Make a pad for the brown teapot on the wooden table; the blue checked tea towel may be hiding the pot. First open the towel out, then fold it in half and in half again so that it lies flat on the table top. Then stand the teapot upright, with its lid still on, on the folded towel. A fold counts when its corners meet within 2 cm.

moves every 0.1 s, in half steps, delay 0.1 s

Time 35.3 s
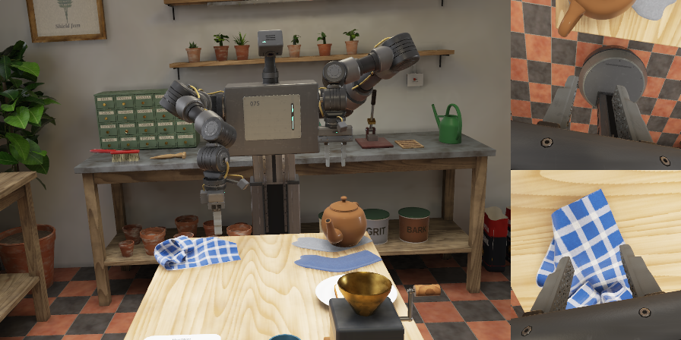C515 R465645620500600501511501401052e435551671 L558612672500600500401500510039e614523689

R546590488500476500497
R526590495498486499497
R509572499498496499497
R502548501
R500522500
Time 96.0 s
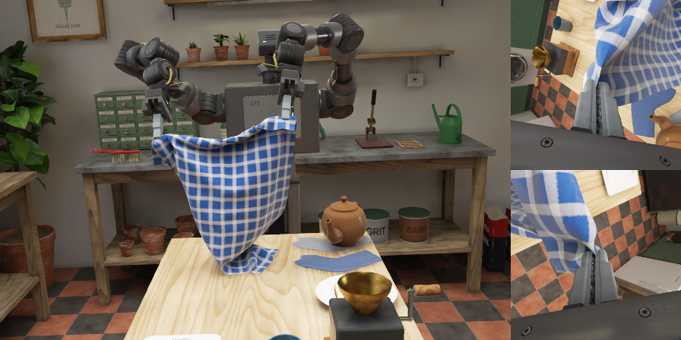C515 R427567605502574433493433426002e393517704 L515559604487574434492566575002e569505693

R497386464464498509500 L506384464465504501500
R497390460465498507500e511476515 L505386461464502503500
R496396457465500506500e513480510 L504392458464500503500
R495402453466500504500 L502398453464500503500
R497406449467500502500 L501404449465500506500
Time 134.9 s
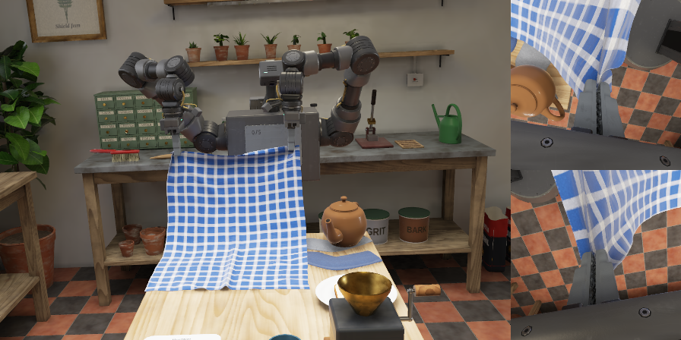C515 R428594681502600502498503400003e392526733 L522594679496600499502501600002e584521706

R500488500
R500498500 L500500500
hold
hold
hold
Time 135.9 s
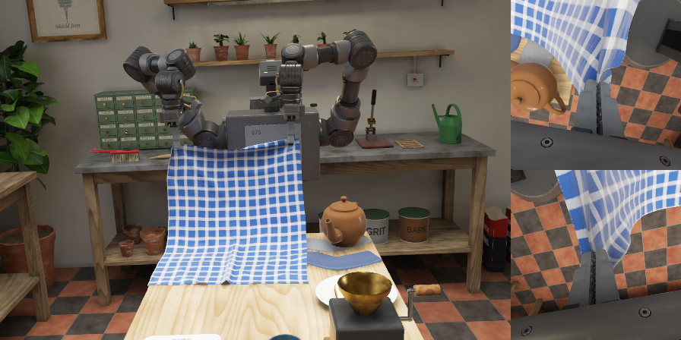C515 R428592681502600503498503400003e393524734 L522592679496600499502501600002e584520708

hold
hold
R497504481 L497502480
R496510457499500502500 L496508455501500498500
R492518428499500504500 L492514423
R490526406497500503500 L490522401501500496500
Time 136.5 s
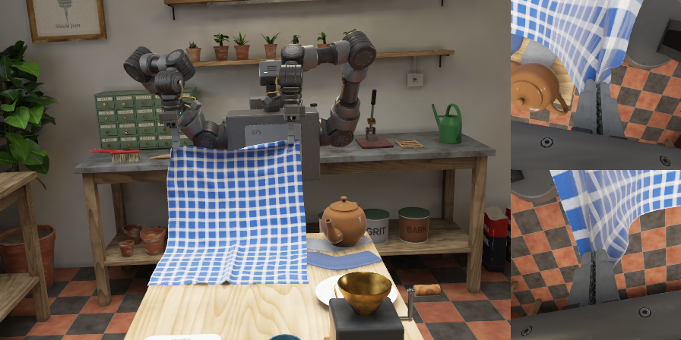C515 R428592678502600502498502400003e394524731 L522592676497600499502501600002e582520707

R492534397 L489526392
R491540399497500501500 L491532393500500496500
R493546405497500501500 L492538397
R494550407 L493546400499500497500
R496556408497500501500 L494554401
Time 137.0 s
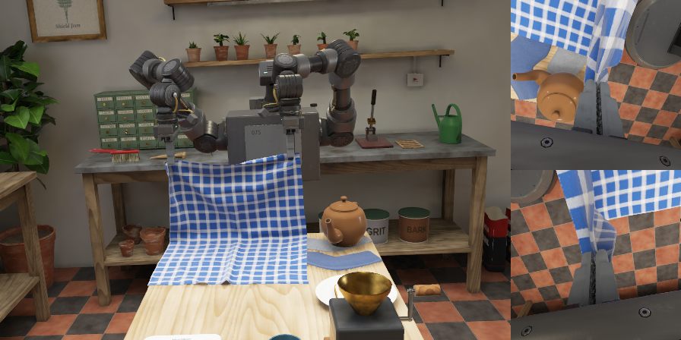C515 R426601655500600501498501400003e403528714 L520599652499600501502499600002e566527699

R495560410 L496560403497500501500
R496564412 L495566405495500502500
R497566415497500501500 L495568410492500503500
R497568417 L495570410491500505500
R496570419496500500500 L497572410489500506500
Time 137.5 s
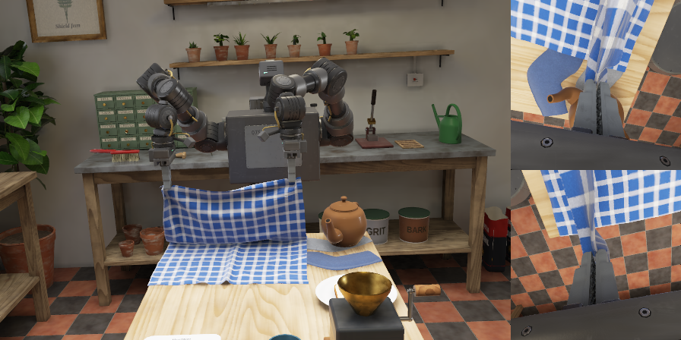C515 R425615633500600500498500400003e413539696 L519613629499600499502501600002e554541688

R496572419e534576436 L496576412487500506500
R495572421494500500500e532586437 L496578414486500507500
R494576422492502499500 L495580416484500509500
R496578425489500500500 L496582419484500509500
R497578428487500501500 L496584423481498510500
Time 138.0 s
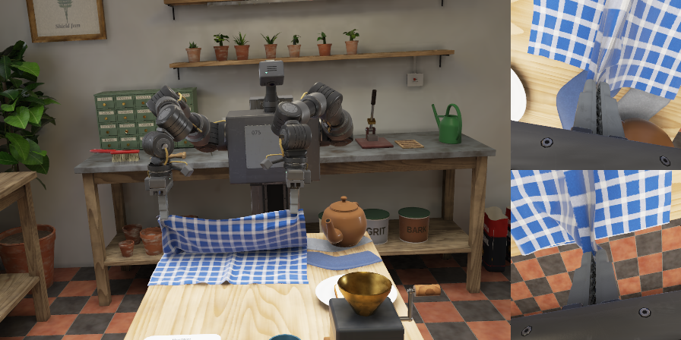C515 R425633614500600497498497400003e422558681 L519631608494599490502511599002e550560678

R497578432485500500500e524586462 L495584427481498510500
R497576438485500500500 L496582434480500511500e506584474
R496576445487500499500 L496580440481500510500
R498570452487500499500 L499576450484500509500
R499564461487500499500 L499568459484498507500
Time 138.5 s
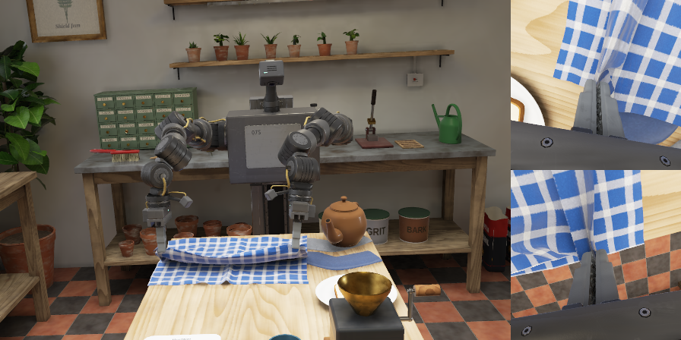C515 R424652598500599487498487401003e429578672 L518651591486596475500525597002e549580672

R499552471489500500500 L499556470487498506500
R497538480492500499500 L500540478
R500520489 L498522488495500502500
hold
L500500500
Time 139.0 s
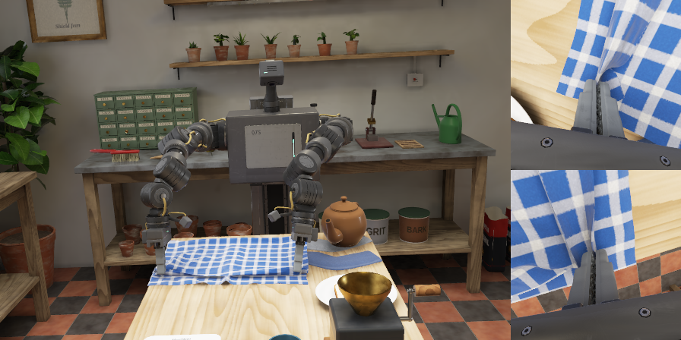C515 R424663591501598480498480402003e430588670 L518664584483593467499533594002e549592670

hold
hold
hold
hold
L498502499
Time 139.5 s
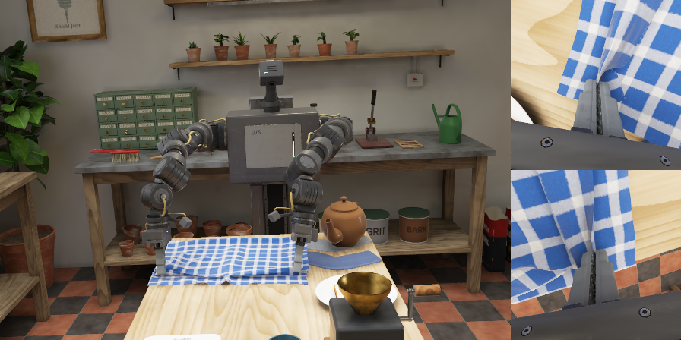C515 R424663591501598480498480402003e430588670 L518664584483593467499534594002e550591670

hold
hold
hold
R498486510504500501500 L502486512505500498500
R497472523508500501500 L502472522510500496500
R496460531510500502500 L501460529510500496500
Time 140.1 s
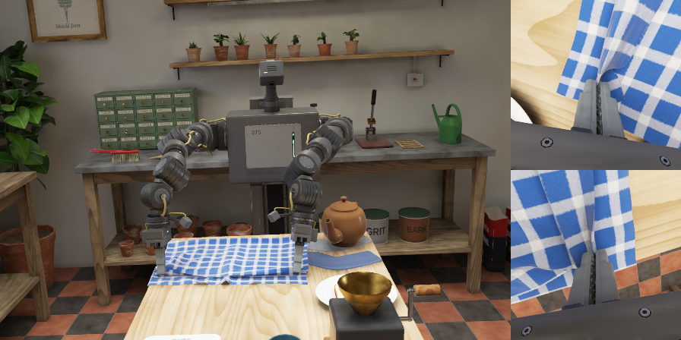C515 R424663592501598480498480402003e430587671 L518663585483593468499533594002e549591670

R496462533510500502509 L503462529510500496510
R497474523 L503474520
R499490508
R500500500 L500498500
R501500498501500498518 L501500498501500498518
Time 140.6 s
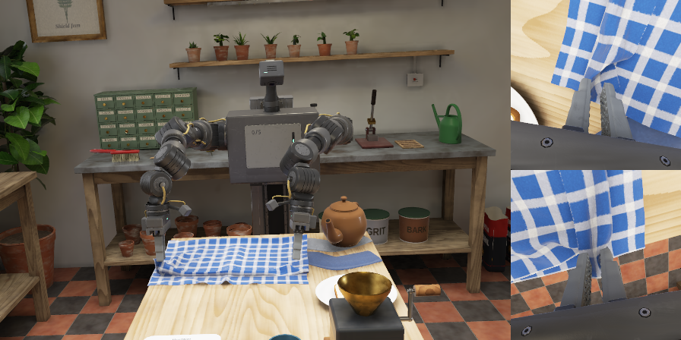C515 R423656597500599486498486401012e429580672 L518656590486595474500526596012e549584671

L500498500
R499498502500500500500
hold
R500500500500500500510 L500500500500500500510
R500498500 L500498500
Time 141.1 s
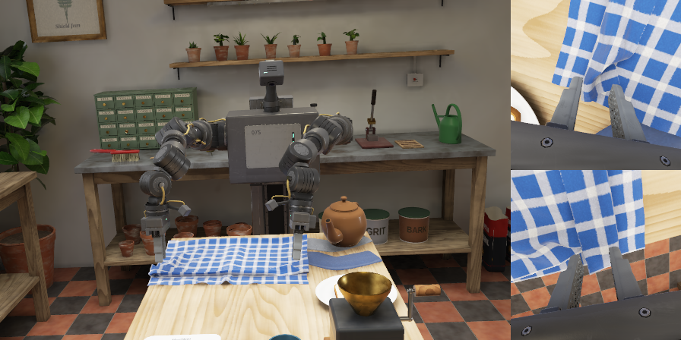C515 R423656597500599486498486401030e429580672 L518656590487596474500526597030e548585671

R501490503 L499492502
R502456516502500501500 L501468509502500501500
R503422529506500500500 L498444521504500500500
R507402548511500500500 L488426547512500496500
R511412558513500499500 L476422570517502494500
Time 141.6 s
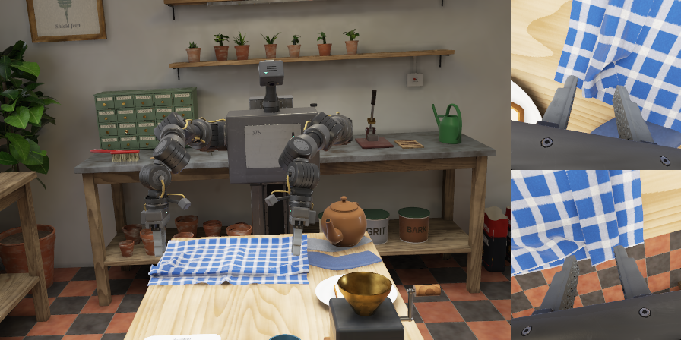C515 R423649600500599488498488401040e427574673 L518651591487596475500525597040e549580672

R506444543 L470434574518502492500
R501478520 L472452564517500494500
R500498504 L482476540
R501502498502500501500 L494492515
R503500499
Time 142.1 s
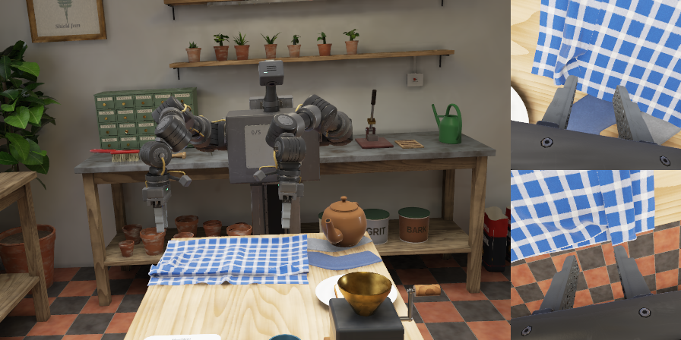C515 R424637608501600494498494400040e426564677 L512637605491599488501513599040e545568677

hold
hold
hold
hold
hold
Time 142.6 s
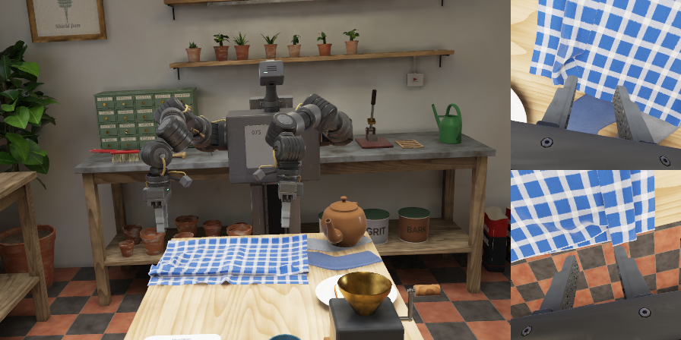C515 R424637608500600494498494400040e427564677 L512637606491599488501512599040e545567677

R500500500
hold
hold
R508522501502500501490 L496524500500500500488
R520546504504500500469 L492552499500500500467
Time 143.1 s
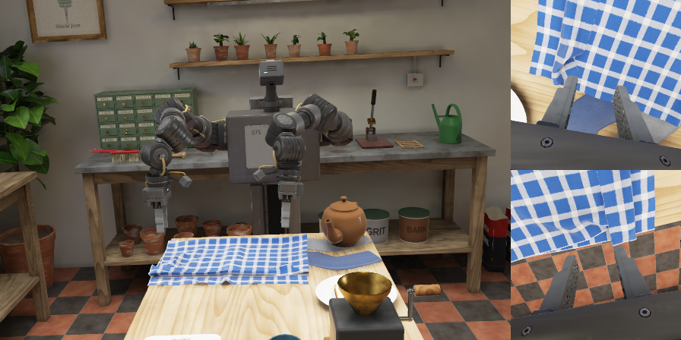C515 R424637608500600494498494400040e427564677 L512637606491599488501512599040e545568677

R535580505506500500500 L488586497
R539598505506500500467 L485604494499500497475
R535602503506500500500 L488606493
R526592495 L492590488496500499500
R512566475494500498500 L496558468490500504500
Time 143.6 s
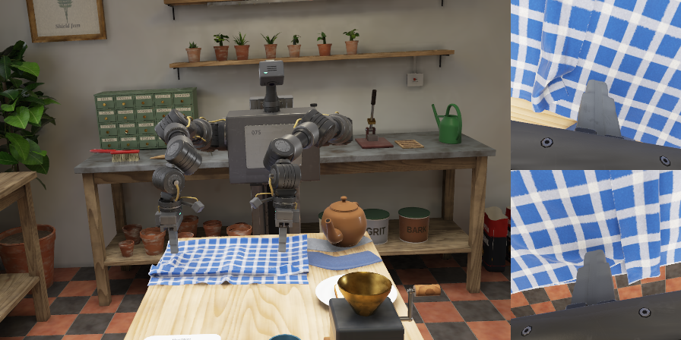C515 R432657609500600499498499400000e428574673 L509659605492599488501512599000e543579674

R503542456486500499500 L497532447481500510500e506546490
R497518436477500497500 L499510428473500513500
R497504426475500498500 L499500422471500514500
R497498421473500498500 L498496419470500516500
R497492421470500499500e517536494 L498490424472500517510
